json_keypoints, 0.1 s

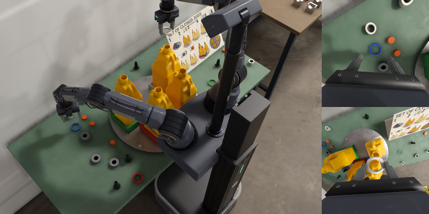R 449 -141 478, 0 0 -100, -19 -98 0, 54. L 617 415 83, 0 0 -100, -49 -87 0, 76. Base. Camera -463 775 1620, 42 -40 -81, -69 -72 0
{"right": {"points": [449.2, -141.0, 598.1, 456.4, -104.2, 478.1, 442.1, -177.3, 478.0]}, "left": {"points": [617.0, 414.9, 202.8, 593.4, 372.7, 82.9, 640.0, 456.7, 82.6]}, "base": [0.0, 0.0, 0.000]}

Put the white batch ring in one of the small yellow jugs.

{"right": {"points": [445.2, -141.3, 560.6, 451.5, -109.4, 440.7, 439.1, -172.6, 440.5]}, "left": {"points": [616.4, 413.7, 172.8, 592.9, 371.7, 52.8, 639.5, 455.7, 52.7]}}
